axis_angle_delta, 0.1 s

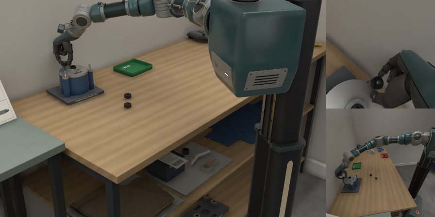R 474 -703 118, 0 0 -100, 69 -72 0, 18, tips 15 23 124, 15 70 125, 6 43 74, -10 40 66, -22 39 60. Base. Camera 514 959 731, -23 -86 -45, -97 26 1

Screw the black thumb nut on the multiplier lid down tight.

position: 0.0 0.0 0.0; rotation: 0.34 -0.06 -0.94 0.1; gripper: 1.1; thumb: 0.0 0.5 0.0; index: 0.0 -0.5 0.0; middle: 0.0 0.0 0.0; ring: 0.0 0.0 0.0; little: 0.0 0.0 0.0
base: 0.0 0.0 0.0
